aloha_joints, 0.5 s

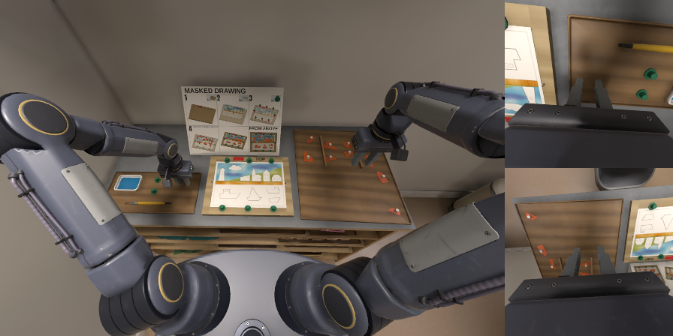R joints -18 11 -32 103 -15 63 -7, 401 -328 272, 0 0 -100, 0 100 0, 30. L joints 18 41 9 106 -44 38 23, 447 272 67, 0 0 -100, 2 100 0, 21. Torso joints 567. Base. Head 0 56. Camera 44 0 769, 56 0 -83, 0 -100 0
[0.317, 0.707, 0.159, 1.850, -0.765, 0.664, 0.409, 0.19, -0.320, 0.197, -0.563, 1.805, -0.262, 1.102, -0.120, 0.27, 0.567, 0.000, 0.000, 0.000, 0.001, 0.976]

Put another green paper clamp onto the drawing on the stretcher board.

[0.545, 0.771, 0.203, 1.563, -0.674, 0.787, 0.047, 0.19, -0.321, 0.197, -0.563, 1.805, -0.263, 1.102, -0.120, 0.27, 0.567, 0.000, 0.000, 0.000, 0.002, 0.976]
